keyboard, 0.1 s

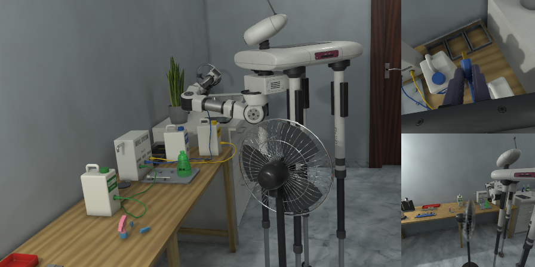R -75 420 2483, -62 70 35, 49 0 87, 14. Base. Camera 786, -2 25 97, 100 9 0

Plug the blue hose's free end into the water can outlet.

> d14 f18 s11 k1 l2 x14
